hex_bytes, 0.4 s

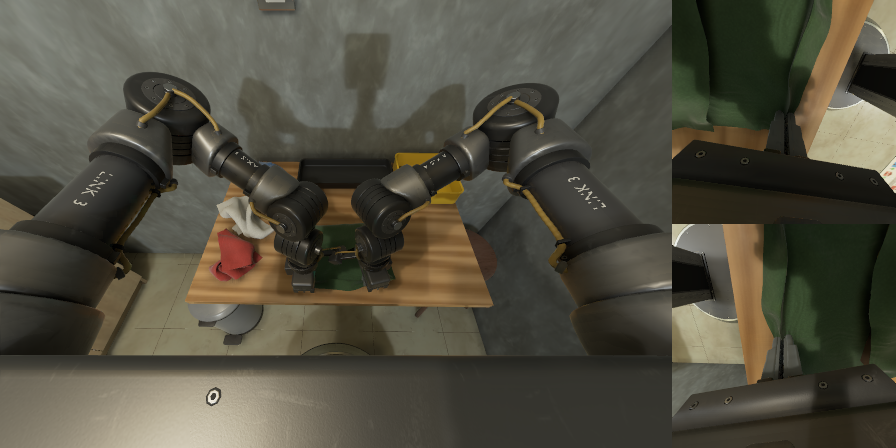R 82 589 229, 0 100 0, -24 0 97, 3. L -71 588 225, 0 100 0, -2 0 -100, 3. Base. Head 0 55. Camera 602, 0 82 57, 100 0 0

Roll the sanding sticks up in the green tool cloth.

7F682778580280A808F897FF7D37928028187E1F91800800800800800
